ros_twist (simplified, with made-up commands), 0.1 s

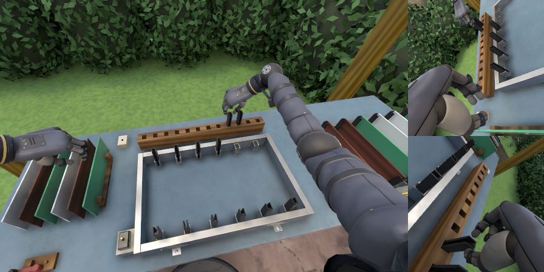R 682 -201 141, 25 7 -97, -7 100 6, 10, tips 15 29 124, 16 64 125, 6 43 74, -10 41 66, -22 40 59. L 446 307 242, 29 0 -96, -44 89 -14, 18, tips 15 -31 124, 24 -63 125, 6 -63 126, -10 -40 66, -21 -39 60. Base. Camera 127 -10 660, 64 -9 -76, -13 -99 0

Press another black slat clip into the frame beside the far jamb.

right_twist: {linear: {x: 0.006, y: 0.001, z: -0.055}, angular: {x: 0.02, y: -0.05, z: 0.02}}
right_gripper: {position: 0.010}
right_thumb: {thumb_x: 0.000, thumb_y: 0.000, thumb_z: 0.000}
right_index: {index_x: 0.000, index_y: 0.000, index_z: 0.000}
right_middle: {middle_x: 0.000, middle_y: 0.000, middle_z: 0.000}
right_ring: {ring_x: 0.000, ring_y: 0.000, ring_z: 0.000}
right_little: {little_x: 0.000, little_y: 0.000, little_z: 0.000}
left_twist: {linear: {x: 0.000, y: 0.000, z: 0.000}, angular: {x: 0.00, y: 0.00, z: 0.00}}
left_gripper: {position: 0.018}
left_thumb: {thumb_x: 0.000, thumb_y: 0.000, thumb_z: 0.000}
left_index: {index_x: 0.000, index_y: 0.000, index_z: 0.000}
left_middle: {middle_x: 0.000, middle_y: 0.000, middle_z: 0.000}
left_ring: {ring_x: 0.000, ring_y: 0.000, ring_z: 0.000}
left_little: {little_x: 0.000, little_y: 0.000, little_z: 0.000}
cmd_vel: {linear: {x: 0.000, y: 0.000}, angular: {z: 0.00}}
